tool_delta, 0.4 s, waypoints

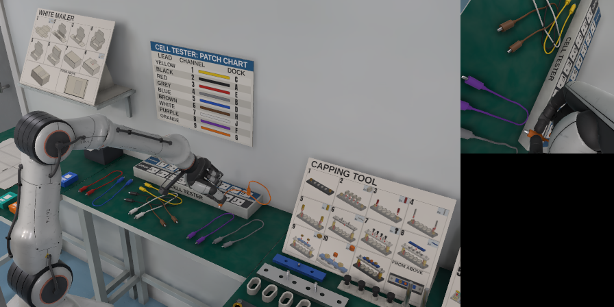R -29 899 1278, 76 64 -9, -29 46 84, 0, tips 25 53 154, 26 79 157, 9 64 89, -15 61 79, -31 60 72. Base. Camera 983, 0 49 87, 100 1 0

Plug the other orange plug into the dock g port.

R483550474482463518500t501513493i502488493m500500500r500500500l501500500
